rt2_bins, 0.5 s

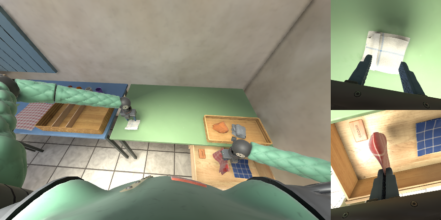R 327 -404 886, 0 -5 -100, -5 -100 5, 3. L 638 285 881, 0 0 -100, -4 -100 0, 54. Base. Head 0 52. Camera 135 -2 1665, 61 0 -79, 0 -100 0

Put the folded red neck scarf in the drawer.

0 124 78 98 113 129 128 255 128 128 128 128 128 128 131 128 128 128 128 128
